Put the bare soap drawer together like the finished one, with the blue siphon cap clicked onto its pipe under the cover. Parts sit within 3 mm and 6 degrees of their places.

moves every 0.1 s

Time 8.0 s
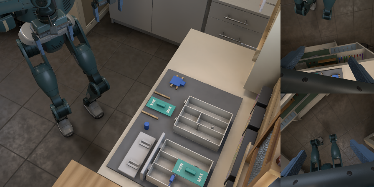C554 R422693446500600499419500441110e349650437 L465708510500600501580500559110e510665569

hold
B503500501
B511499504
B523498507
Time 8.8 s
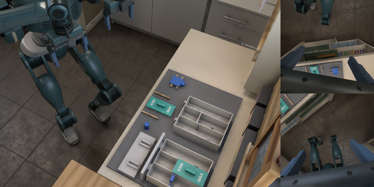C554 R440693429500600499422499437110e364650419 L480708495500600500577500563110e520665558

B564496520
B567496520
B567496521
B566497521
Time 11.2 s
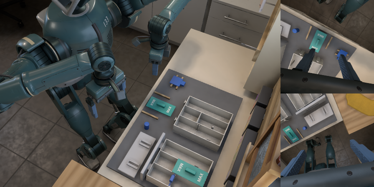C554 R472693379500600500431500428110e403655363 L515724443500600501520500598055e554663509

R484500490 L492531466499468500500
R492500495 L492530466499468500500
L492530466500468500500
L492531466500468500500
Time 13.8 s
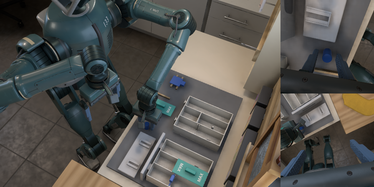C554 R469693378500600500431500428110e398657362 L505770405500600500413500550044e540679462

L500500500500500500460
L500500500500500500460
hold
hold
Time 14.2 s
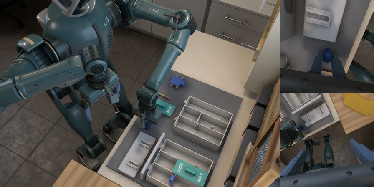C554 R469693378500600500431500428110e398657362 L505770405500600500413500550021e540679462

hold
hold
hold
L501492500
L503484500
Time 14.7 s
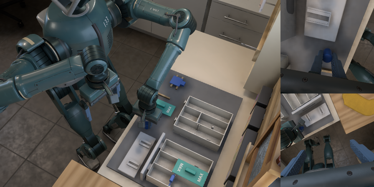C554 R469693378500600500431500428110e398657362 L506768405500600500413500550021e540679462

L511478499
L520476499
L534474498
L545474497
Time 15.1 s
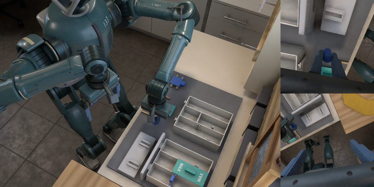C554 R469693378500600500431500428110e398657362 L516758404500600500413500550021e543675468

L551474496
L553476497
L555480497
L556485496
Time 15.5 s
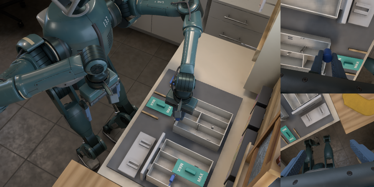C554 R469693378500600500431500428110e398657362 L539748402499600500413500550021e547674475

L558492496
L558498496
L556503497501500499500
L552505497
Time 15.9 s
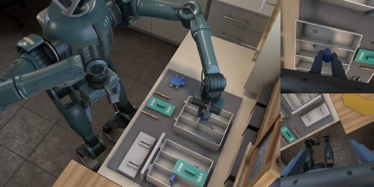C554 R469693378500600499431500428110e398657362 L564747401499600501413499550021e548680474

L541507497
L529509498
L516513499
L507515499
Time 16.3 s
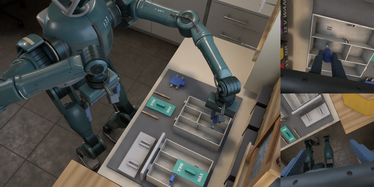C554 R469693378500600499431500428110e398657362 L574752400500600500413500550021e547686469

L501510499
hold
L500500500
hold
L500502500
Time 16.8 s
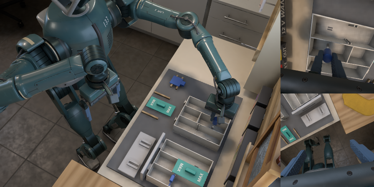C554 R469693378500600500431500428110e398657362 L575754400500600500413500550021e547688468

L500507500
L500513501500499500500
L499516501
L499515501499499501500
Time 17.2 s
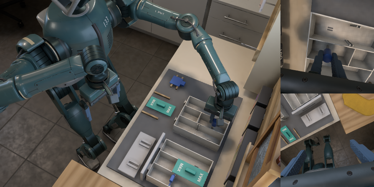C554 R469693378500600500431500428110e398657362 L574758400500600500413500549021e547690468

L500514501
L500512500
L500512500
L499515500
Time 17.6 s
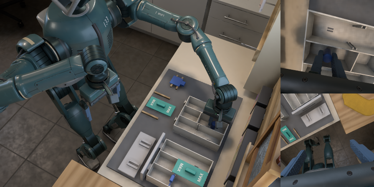C554 R469693378500600500431500428110e398657362 L574764400499600500413500549021e547693468

L499516500
L500514500
L500512500
L500510500
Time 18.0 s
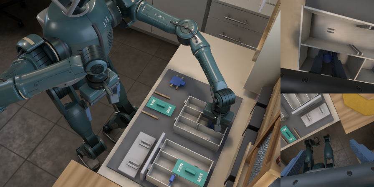C554 R469693378500600500431500428110e398657362 L574769400499600499413500549021e547696468

L499511500
L499514500
R502501499501500500500 L499515500
hold
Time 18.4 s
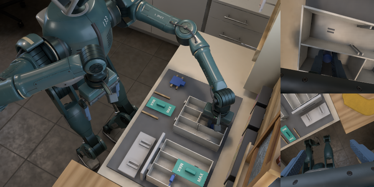C554 R469693378500600500431500428110e398657362 L574769400500600499413500549021e546697467

hold
L499511500
L499506500
L499501500
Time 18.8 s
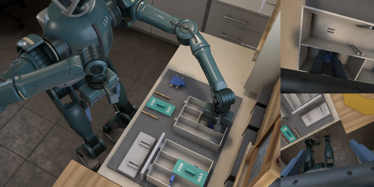C554 R469693378500600500431500428110e398657362 L574769400499600499413500549021e547696468

L499497500
hold
hold
L500497500
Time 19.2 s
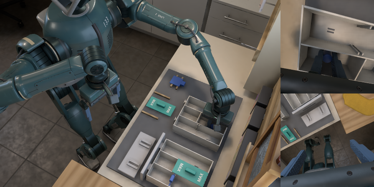C554 R469693378500600500431500428110e398657362 L574769400499600499413500549021e547696468

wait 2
L500499500
hold
L500501500
L500502500501500500512
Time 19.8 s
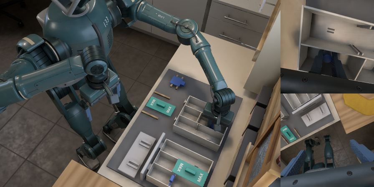C554 R469693378500600500431500428110e398657362 L574769400499600499413500549021e547696468

L499502500
hold
hold
hold
hold
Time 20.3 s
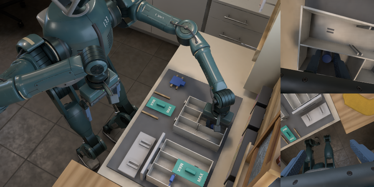C554 R469693378500600500431500428110e398657362 L574769400499600500413499549033e546696467

hold
Re501500500 L500492500e500492500
L500483500
L500472500
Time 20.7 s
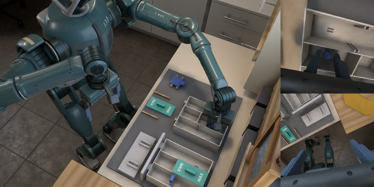C554 R469693378500600500431500428110e398657362 L574765400500600500413500549033e546693468

L499469503500498501511
L497472509502493502500
L494480517504487503500
L491486527506480505500
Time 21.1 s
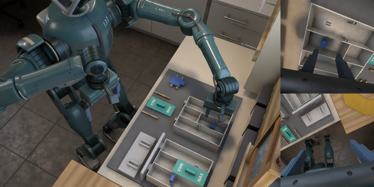C554 R469693378500600500431500428110e398657362 L572754405496600504407495536044e548686472

L489489535508474507500
L486491540510471508500
L485493541511470507500
L485498542512469506500e509490527
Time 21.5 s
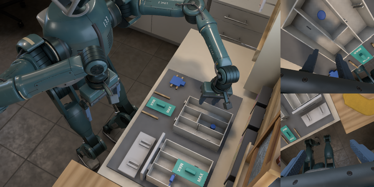C554 R469693378500600500431500428110e398657362 L567750422483598514402483493044e553681483

L486502542513469506500e508493525
L486506541514470505500e507497525
L486510541515471505500e506499525
L485512542516471504500e506502526
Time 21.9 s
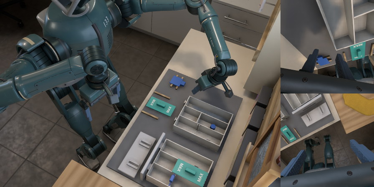C554 R469693378500600500431500428110e398657362 L561753440468592523416483449044e557679494

L485513541516471504500e508512528
L486515539516472504500
L487516536515475503500
L490513528512481502500e503509519
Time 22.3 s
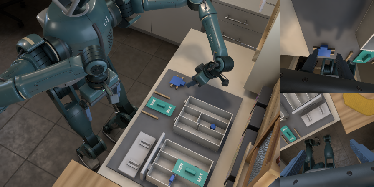C554 R469693378500600500431500428110e398657362 L555759456454584528443495418044e559683506

L493509519509486502500e502511516
Re499497502 L497505509505493501500e501509508
L499502503
L500500500500500500500
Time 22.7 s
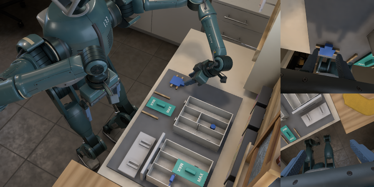C554 R469693378500600500431500428110e398656362 L554761459450582529450500413044e560687510

hold
L500501500
L498508501
L495516501
L492521503
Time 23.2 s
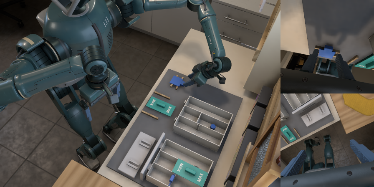C554 R469693378500600500431500428110e398656362 L553764460450582528450500413044e560688510

L490521504
L492516504
L495509503
hold
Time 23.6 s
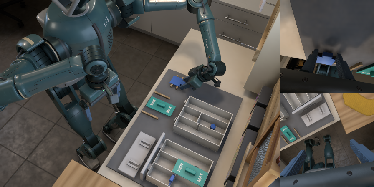C554 R469693378500600500431500428110e398656362 L550771461450582528450500413044e560691510

hold
hold
L500500500500500500460
L500500500500500500460
L500500500500500500460
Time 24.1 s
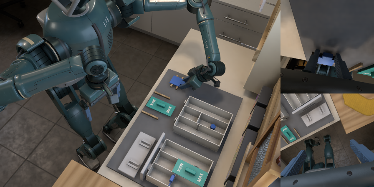C554 R469693378500600500431500428110e398656362 L550771461450582528451500413033e560691510

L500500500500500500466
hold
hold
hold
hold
